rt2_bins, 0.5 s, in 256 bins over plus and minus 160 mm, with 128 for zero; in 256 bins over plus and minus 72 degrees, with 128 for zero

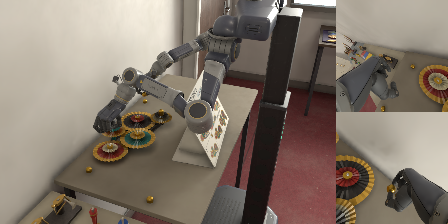R 545 -20 903, -1 -1 -100, 100 10 -1, 12, tips 17 28 107, 17 64 109, 7 45 63, -10 42 56, -22 41 51. L 444 481 1003, -1 0 -100, -54 -84 0, 19, tips 16 -23 107, 17 -71 108, 6 -43 74, -10 -40 66, -21 -39 59. Base. Camera -201 1402 1735, 34 -79 -50, -92 -40 0

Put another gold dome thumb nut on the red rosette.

0 121 213 116 128 128 161 255 128 128 128 128 128 128 128 128 128 128 128 128 128 128 128 128 128 128 128 128 128 204 128 128 128 128 128 128 128 128 128 128 128 128 128 128 128 128 128 128
